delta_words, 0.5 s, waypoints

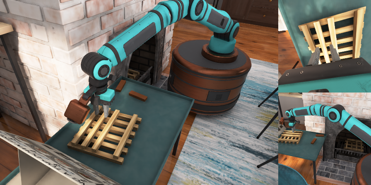R -139 569 604, 0 100 0, 95 0 -32, 33. Base. Camera 1100, 2 60 80, 100 -3 0

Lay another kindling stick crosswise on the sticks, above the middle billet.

R right 1 away 1 tipaway 0 open 1 B492470506
